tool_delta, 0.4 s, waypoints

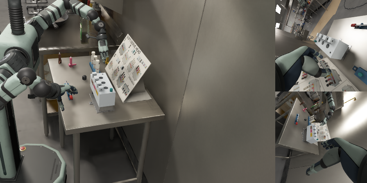R -230 821 1102, 32 93 18, 25 -27 93, 81, tips 13 -10 103, 18 89 104, 3 90 105, -11 90 102. L -116 894 1650, 19 98 4, -19 -1 98, 27, tips 12 -12 104, 13 -66 105, 6 -37 63, -8 -34 55. Base. Camera 1954, 6 56 83, 99 -10 0

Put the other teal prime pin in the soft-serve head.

R500500500500500500500t500500500i500500500r500500500 L531557633502501511501t500500500i500500500m500500500r500500500 B500500500
